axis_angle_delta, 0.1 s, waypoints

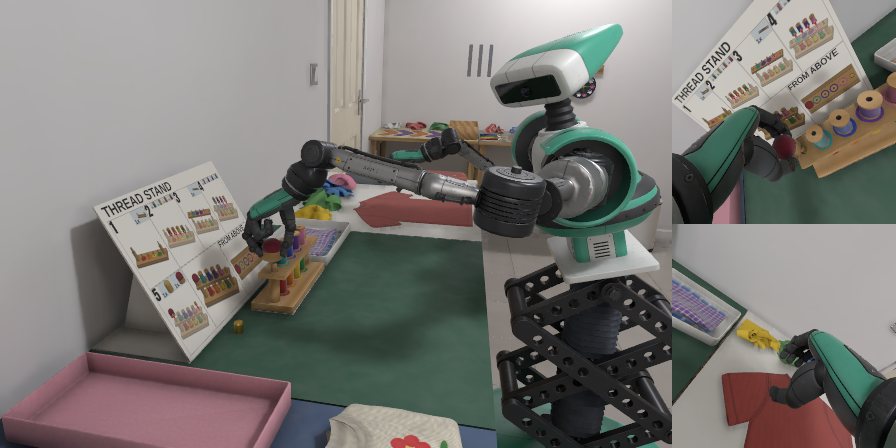R 523 -296 129, 40 -3 -92, 91 -8 40, 47, tips 14 16 124, 21 78 125, 4 78 125, -13 78 122, -28 80 110. L 669 382 137, 0 0 -100, -100 0 0, 28, tips 15 -23 124, 24 -67 125, 6 -67 125, -10 -43 56, -22 -42 51. Base. Camera 331 1307 496, 21 -93 -30, -97 -22 1

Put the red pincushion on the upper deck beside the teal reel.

right position: 0.0 0.0 0.0; thumb: 0.0 0.0 0.0; index: 0.0 0.0 0.0; ring: 0.0 0.1 0.0; little: 0.0 0.0 0.0
left position: 0.2 -1.0 -0.9; rotation: -0.18 -0.98 0.04 0.2; gripper: 1.4; thumb: 0.2 -2.2 -0.6; index: -0.1 1.1 -0.3; middle: 0.0 0.9 -0.3; ring: 0.0 0.0 0.0; little: 0.0 0.0 0.0
base: 0.0 -0.1 0.0
